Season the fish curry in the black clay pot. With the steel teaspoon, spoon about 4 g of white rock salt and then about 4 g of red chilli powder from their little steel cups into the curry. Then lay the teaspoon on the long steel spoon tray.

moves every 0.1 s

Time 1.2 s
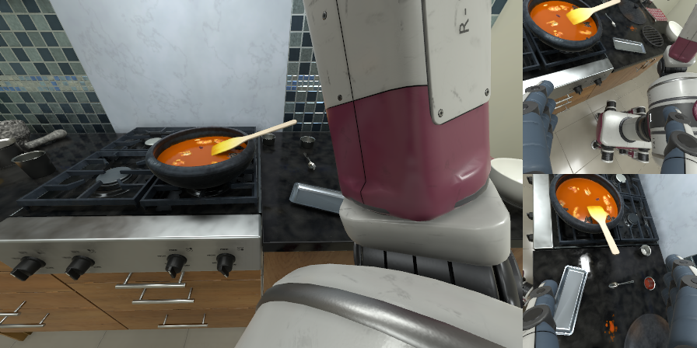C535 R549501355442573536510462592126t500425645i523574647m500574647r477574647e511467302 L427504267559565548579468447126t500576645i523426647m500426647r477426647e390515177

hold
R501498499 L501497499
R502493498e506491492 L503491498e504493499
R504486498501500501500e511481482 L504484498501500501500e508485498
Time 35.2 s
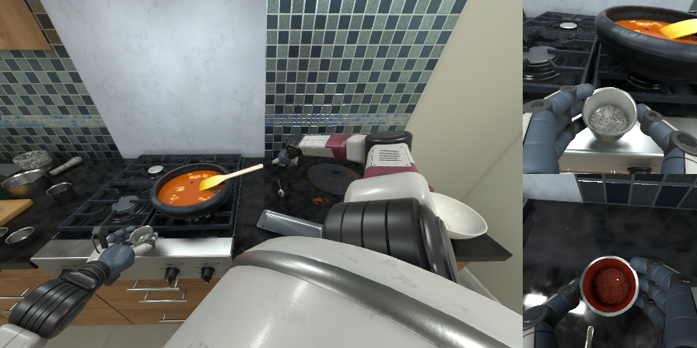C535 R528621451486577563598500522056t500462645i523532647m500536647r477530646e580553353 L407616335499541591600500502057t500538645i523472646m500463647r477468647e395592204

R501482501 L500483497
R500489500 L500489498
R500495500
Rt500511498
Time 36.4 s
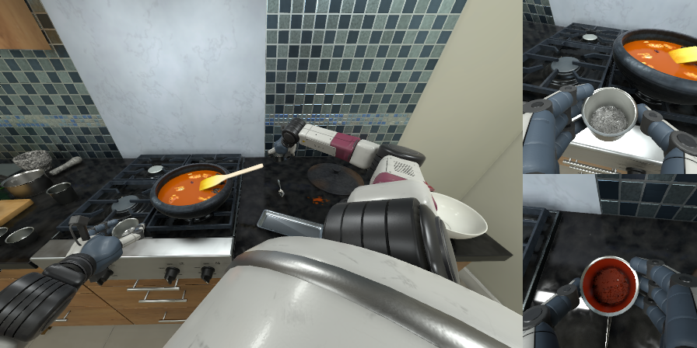C535 R521602441486577563597500523056t500462645i523532647m500536647r477530646e585560349 L404601331482540590598499520057t500538645i523472646m500463647r477468647e395592202

R488475484500499500500 L491470489500484500500e504503506
R488477484 L491471489500484500500e503500509
R487477484 L491471489500484500500e502498512
R487477483 L490470489500484500500e502495515
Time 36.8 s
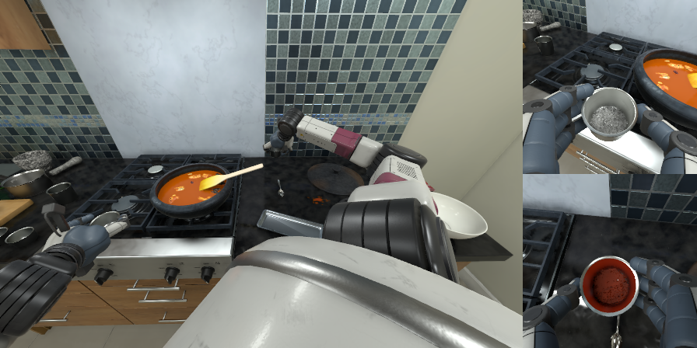C535 R516592434485576563597500523056t500462645i523532647m500536647r477530646e586560348 L399589326462540583591499542057t500538645i523472646m500463647r477468647e396592206

R488478483 L491472490500485500500e501494515
R487477482500499500500 L493475491500487500500e501493515
R481473475 L495483494500491500500e501494512
R474468467500499500500 L497489497500494501500e501496508
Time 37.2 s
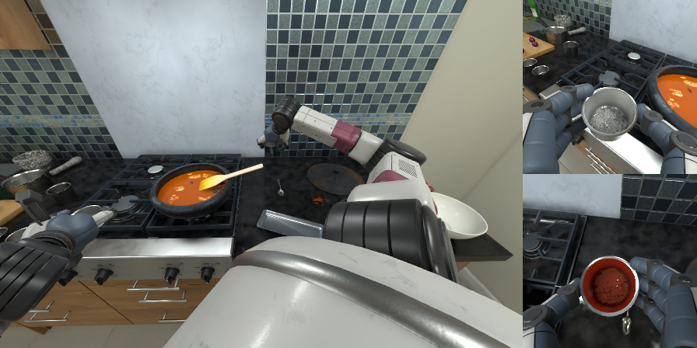C535 R509581424485576563597500524056t500462645i523532647m500536647r477530646e585558349 L396580322449540576583499556057t500538645i523472646m500463647r477468647e396590211

R470470462499498500500 L498495498
R470476461
R474484467
R479491473500499500500
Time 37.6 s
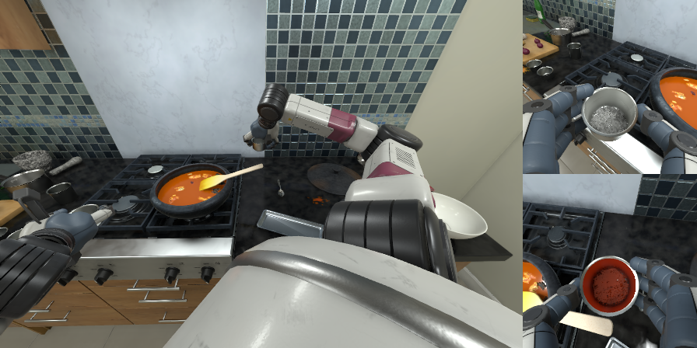C535 R497572410484576563597499526056t500462645i523532647m500536647r477530646e581550353 L396579322448540575582499557057t500538645i523472646m500463647r477468647e396589212

R481495477
R482496477
R481497477499499500500
R481498476t500510499r500500501
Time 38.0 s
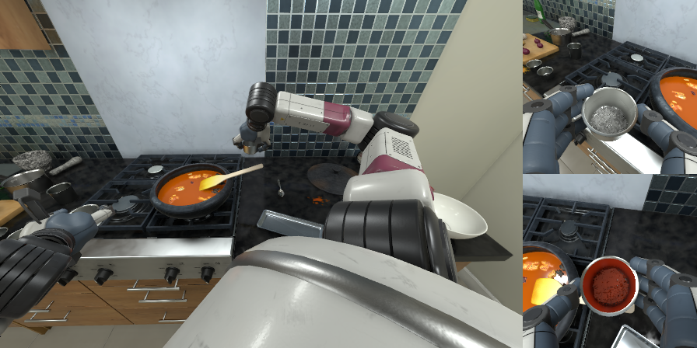C535 R489570400483576562596499527056t500462645i523532647m500536647r477530646e577543356 L396579322448540575582499557057t500538645i523472646m500463647r477468647e396589212

R481499476
R481499476500499500500
R480499476
R480499476
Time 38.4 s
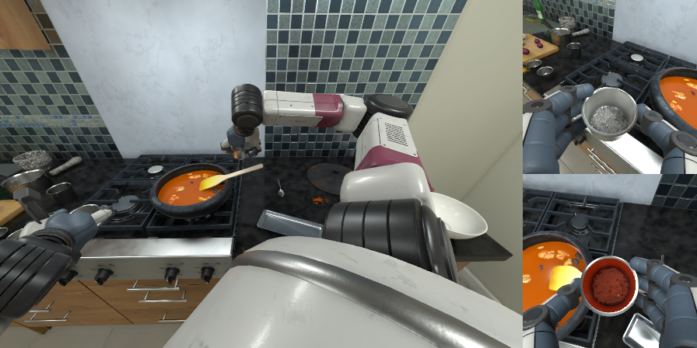C535 R481570389483576562596499527056t500462645i523532647m500536647r477530647e571534358 L396579322448540575582499557057t500538645i523472646m500463647r477468647e396589212

R481500476499499500500
R481500475t500510499r500500499
R481499475
R480499476500499501500
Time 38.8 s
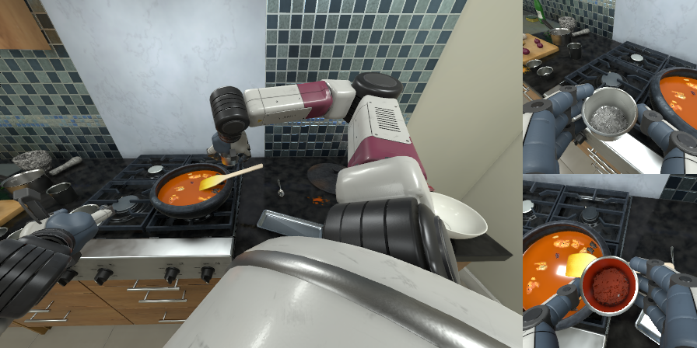C535 R473570378482577562596499528056t500462645i523532647m500536647r477530646e562523360 L396579322448540575582499557057t500538645i523472646m500463647r477468647e396589212

R480499476
R481500476500499500500
R481500476t500511498r500499500
R481501476499499500500
